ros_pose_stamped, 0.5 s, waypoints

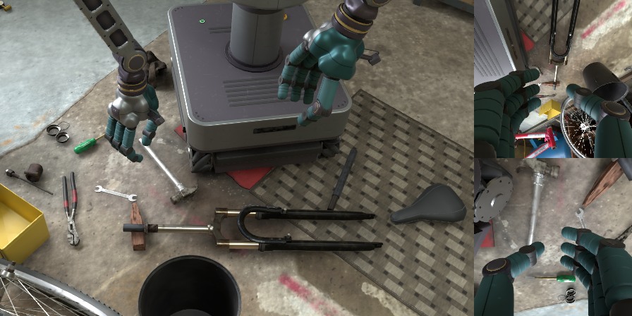R 241 -425 139, 6 -2 -100, 61 -79 5, 36, tips 0 -34 232, 37 31 234, 0 30 234, -37 30 234. L 500 -14 514, 0 -29 -96, 100 -6 2, 59, tips 0 45 232, 37 -41 234, 0 -42 235, -37 -41 234. Camera 1372 -420 1402, -62 18 -76, 20 98 7
right_pose: {position: {x: 0.2412, y: -0.4253, z: 0.1392}, orientation: {x: 0.946, y: 0.324, z: 0.025, w: 0.017}}
right_gripper: {position: 0.0360}
right_thumb: {thumb_x: 0.0000, thumb_y: -0.0340, thumb_z: 0.2320}
right_index: {index_x: 0.0368, index_y: 0.0306, index_z: 0.2343}
right_middle: {middle_x: 0.0000, middle_y: 0.0303, middle_z: 0.2342}
right_ring: {ring_x: -0.0368, ring_y: 0.0301, ring_z: 0.2343}
left_pose: {position: {x: 0.4996, y: -0.0139, z: 0.5136}, orientation: {x: 0.719, y: 0.679, z: -0.101, w: 0.107}}
left_gripper: {position: 0.0587}
left_thumb: {thumb_x: 0.0000, thumb_y: 0.0447, thumb_z: 0.2319}
left_index: {index_x: 0.0368, index_y: -0.0411, index_z: 0.2342}
left_middle: {middle_x: 0.0000, middle_y: -0.0423, middle_z: 0.2350}
left_ring: {ring_x: -0.0368, ring_y: -0.0414, ring_z: 0.2342}

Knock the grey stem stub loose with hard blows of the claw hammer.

right_pose: {position: {x: 0.2210, y: -0.4190, z: 0.1327}, orientation: {x: 0.963, y: 0.268, z: 0.015, w: 0.005}}
right_gripper: {position: 0.0363}
right_thumb: {thumb_x: 0.0000, thumb_y: -0.0346, thumb_z: 0.2317}
right_index: {index_x: 0.0369, index_y: 0.0307, index_z: 0.2341}
right_middle: {middle_x: 0.0000, middle_y: 0.0307, middle_z: 0.2343}
right_ring: {ring_x: -0.0369, ring_y: 0.0305, ring_z: 0.2344}
left_pose: {position: {x: 0.4996, y: -0.0138, z: 0.5136}, orientation: {x: 0.719, y: 0.679, z: -0.101, w: 0.107}}
left_gripper: {position: 0.0589}
left_thumb: {thumb_x: 0.0000, thumb_y: 0.0453, thumb_z: 0.2318}
left_index: {index_x: 0.0369, index_y: -0.0415, index_z: 0.2340}
left_middle: {middle_x: 0.0000, middle_y: -0.0427, middle_z: 0.2349}
left_ring: {ring_x: -0.0369, ring_y: -0.0418, ring_z: 0.2341}
